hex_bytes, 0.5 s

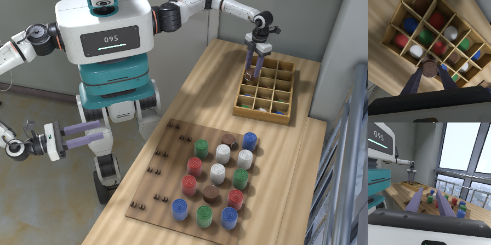R -291 894 800, 94 0 34, 34 0 -94, 44. L 312 1040 1298, -5 100 -3, 50 0 -87, 54. Base. Camera 1935, 0 73 68, 100 0 0

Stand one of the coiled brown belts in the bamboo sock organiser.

800800800800800800A738157F69BE80C6667949AF800800800
